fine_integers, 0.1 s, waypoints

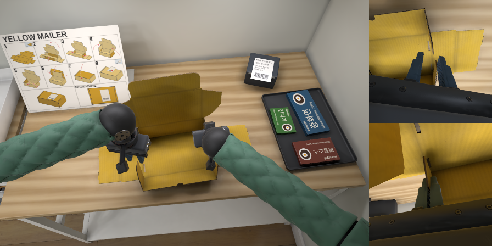R 723 -483 49, 62 -4 -78, 6 100 0, 2. L 648 -238 120, 0 0 -100, 40 92 0, 27. Base. Camera 298 -343 832, 52 -8 -85, -22 -97 -4
72255,-48297,4854,741,24657,-258,204,64820,-23830,12034,-6397,-30744,34,2703,0,0,0

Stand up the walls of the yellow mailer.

72072,-48078,3984,645,25003,-145,20,64411,-23815,12266,-11250,-29300,20,2903,-14,1,-4
